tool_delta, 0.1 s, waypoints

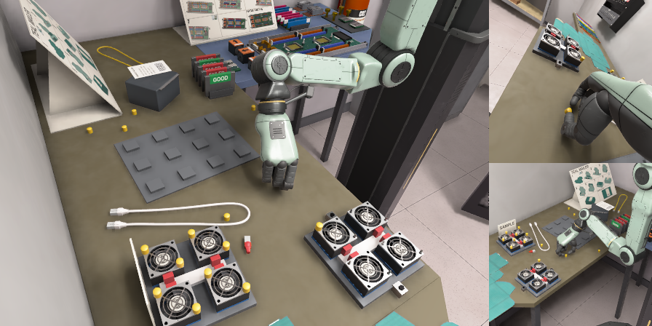R 115 585 564, 0 100 0, 14 0 -99, 8, tips 23 37 129, 24 76 131, 8 52 89, -14 48 80. Base. Camera 594, 4 69 73, 100 -5 0

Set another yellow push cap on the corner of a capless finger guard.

R500500509500500500501t500500500i500500500m500501499r500500500
